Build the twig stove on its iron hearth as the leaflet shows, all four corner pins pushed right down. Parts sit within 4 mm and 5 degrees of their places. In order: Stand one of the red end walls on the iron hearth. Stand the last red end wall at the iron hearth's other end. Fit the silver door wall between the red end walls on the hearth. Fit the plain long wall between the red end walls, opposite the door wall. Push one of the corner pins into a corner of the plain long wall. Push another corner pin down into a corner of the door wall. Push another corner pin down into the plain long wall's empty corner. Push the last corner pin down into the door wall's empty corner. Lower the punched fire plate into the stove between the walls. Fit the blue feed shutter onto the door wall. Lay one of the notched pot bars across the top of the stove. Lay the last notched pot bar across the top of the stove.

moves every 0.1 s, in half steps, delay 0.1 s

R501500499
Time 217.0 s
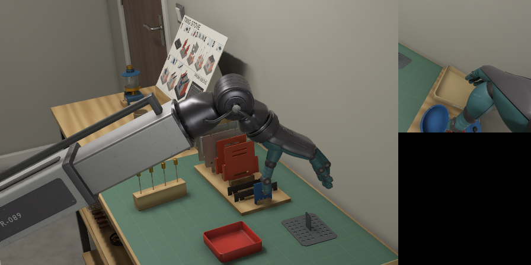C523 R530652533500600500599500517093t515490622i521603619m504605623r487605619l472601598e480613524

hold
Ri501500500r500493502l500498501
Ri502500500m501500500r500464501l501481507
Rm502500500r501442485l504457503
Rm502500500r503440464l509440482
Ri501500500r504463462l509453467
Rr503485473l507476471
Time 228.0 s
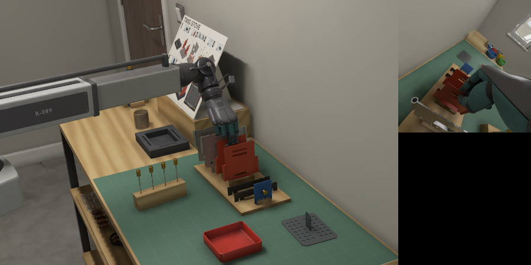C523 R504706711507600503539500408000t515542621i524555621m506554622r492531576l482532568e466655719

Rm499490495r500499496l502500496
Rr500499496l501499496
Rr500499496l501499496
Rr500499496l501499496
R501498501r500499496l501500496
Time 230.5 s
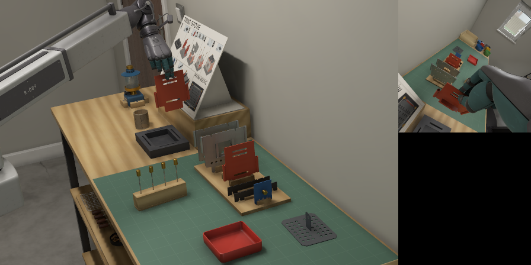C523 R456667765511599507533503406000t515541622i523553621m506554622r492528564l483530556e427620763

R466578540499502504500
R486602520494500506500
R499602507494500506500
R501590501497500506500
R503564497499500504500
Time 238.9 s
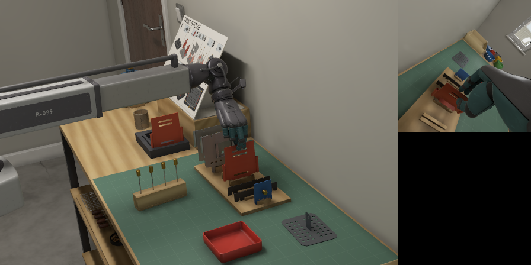C523 R509705698500600500539500408014t516533621i524561622m506563622r491531578l482532570e474653709

R500502500
hold
hold
Rt500504500i500498500m500496500
Rt500505500i500497500m500495500
Rt500505500m500495500
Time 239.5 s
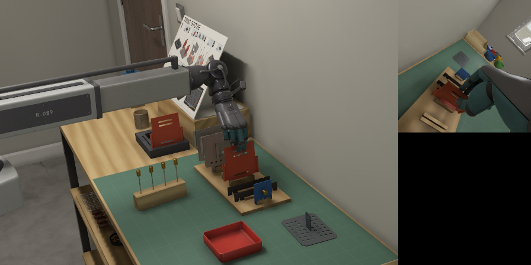C523 R509706698500600500539500408010t515535622i523561623m506560623r491532578l482532571e474654709

Rt500505500i500496499m500495500
Rt500505500i500496499m500495500
Rt499505500m500495500
Rt499501500i500501501m500499500
Rt500499499
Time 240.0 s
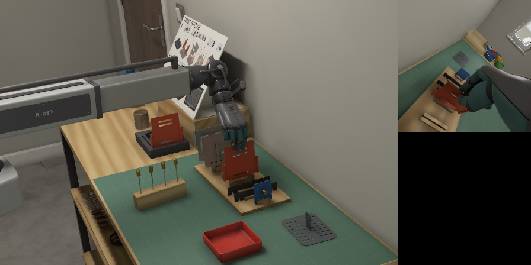C523 R509706698500600500539500408001t515540623i523557622m506555624r491532578l482532571e474654709

Ri500501500
Ri500496499
Ri500497500
Ri500501500
Ri500501500
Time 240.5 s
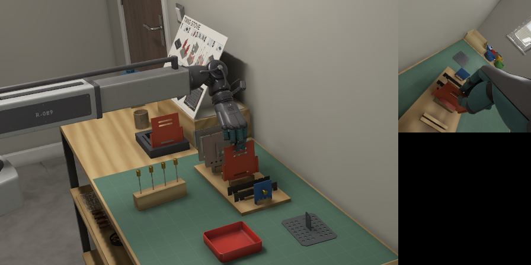C523 R509706698500600500539500408002t515539622i524556621m506555623r491532578l482532571e474654709

Ri500497499
Ri500497499
Ri500503501
hold
Ri500503501
Ri500497499
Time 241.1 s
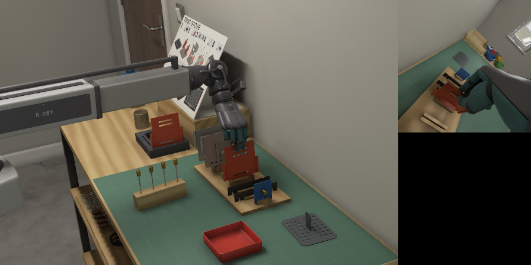C523 R509706698500600500539500408003t515538622i524558622m506555623r491532578l482532571e474654709

Ri500496499
hold
Ri500498499
Ri500497499
Rt500504499i499500500m500497499r500499499l500501500
Rt501512495i499497499m500493497r500499496l501500498
Rt502519491i498493498m499490495l502499496
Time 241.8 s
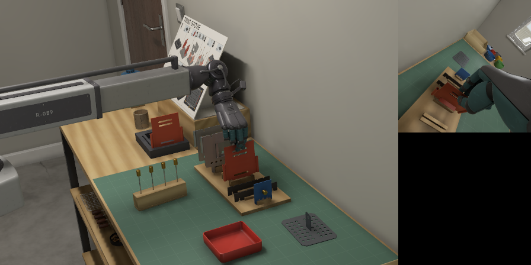C523 R509706698500600500539500408001t515539622i524554621m506554623r491532578l482532570e474654709

Rt502519491i498491497m499489494r500499496
Rr500499496l502499496
Rr500499496l501499496
Rr500499496l501499496
Rr500499496l501500496
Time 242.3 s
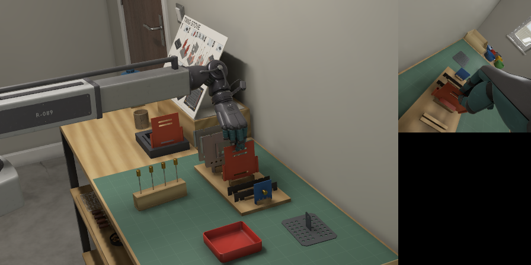C523 R509706698500600500539500408000t515541621i523553621m507553622r492530573l483530564e474654709

R501494501r500499496l501500497
R501482501r500499496l501500497
R500462500r500499496
R500440500
R501416499r500500496l500501499
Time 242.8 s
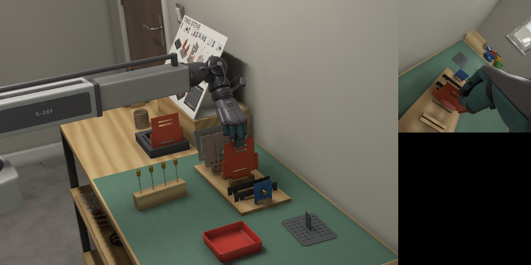C523 R509700698500600500539500408000t515541621i523553621m507553622r492528568l484530558e473647709

R501396499
R496390507500494500500
R487394521500484500500
R476412538500470500500
R465440555500456500500
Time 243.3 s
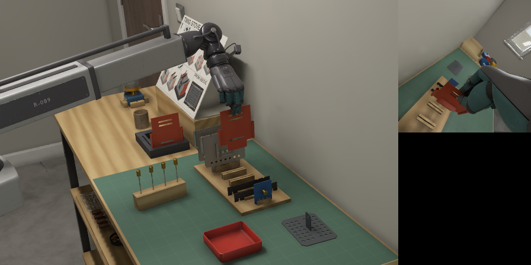C523 R508675700500600500544500410000t515541621i523553621m507553622r492529565l483531557e471627710

R456468569500446500500
R452486574500440500500
R451498575500438500500
R452500577501438499500
R452500577503438500500
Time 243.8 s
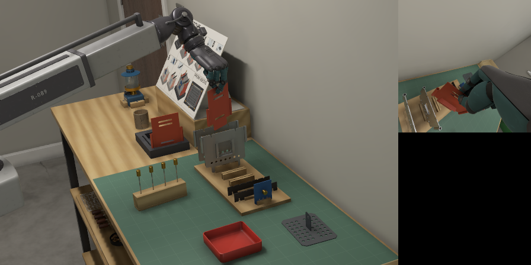C523 R494666721500600499586500448000t515541621i523553621m507553622r492529565l483531557e447620717

R451502575501438501500
R451502578501436501500
R451500578501438501500
R452500577503438500500
R451500575503438500500
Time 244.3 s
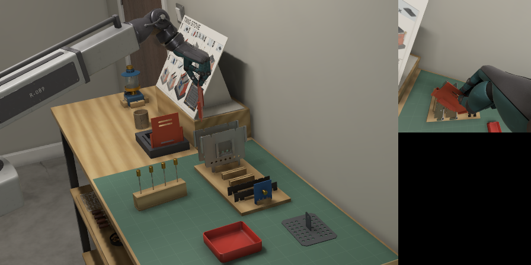C523 R482666740500600499600500499000t515541621i523553621m507553622r492529565l483531557e436620720

R451500575501438501500
R452500577501438501500
R454500578501436501500
R452500577501436501500
R452502577503438503500
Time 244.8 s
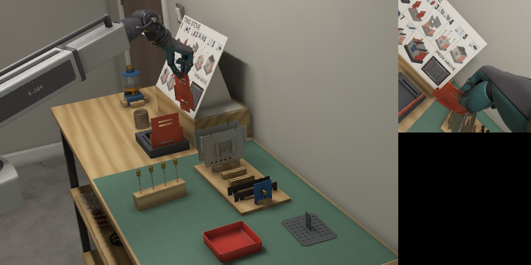C523 R467666761501600499583500556000t515541621i523553621m507553622r492529565l483531557e429620725

R452502577503438503500
R452500577503438503500
R452500577501438501500
R452504577501438501500
R454510575501438501500i499493498r500500497
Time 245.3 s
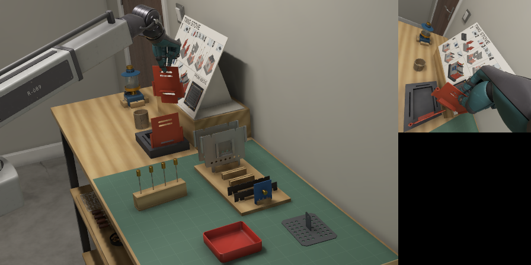C523 R453666782501600499537501593000t515541621i523553621m507553622r492529565l483531557e430620736

R454524575500438503500
R452542577501436504500
R456564569501442504500
R465588558500454503500
R477598540501468501500
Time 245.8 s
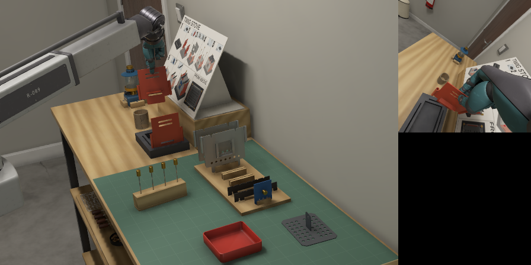C523 R439677804501600499475501597000t515541621i523553621m507553622r492529564l483531557e435632760

R489596520501482501500
R496574507
R500548500
R501526499
R501508499500500500500
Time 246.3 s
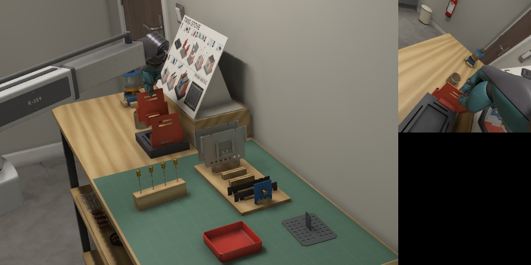C523 R436698808500600500464500593000t515541621i523553621m507553622r492529564l483531557e435648763

hold
hold
hold
hold
hold
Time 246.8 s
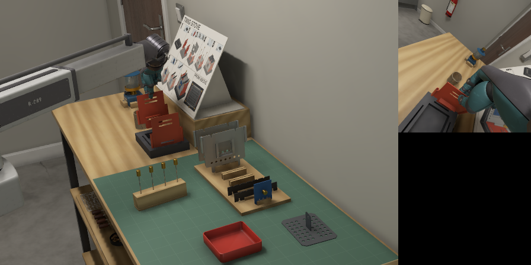C523 R436698808500600500464500593000t515541621i523553621m507553622r492529564l483531557e435648763

R503498497
hold
R503498497
hold
hold
